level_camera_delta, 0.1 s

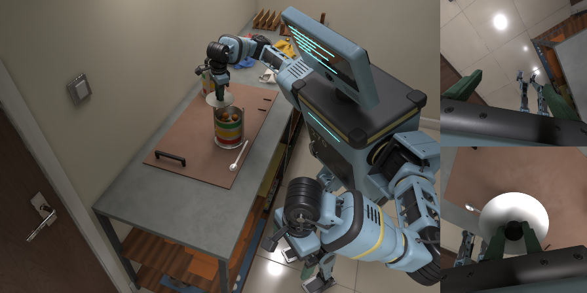R -34 805 1163, -1 100 0, -38 0 93, 31. L 142 719 376, 0 100 0, -40 0 92, 110. Base. Camera 1077, -3 69 72, 100 4 0

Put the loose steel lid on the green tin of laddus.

R531507502499490499495 L500500500 B500500500
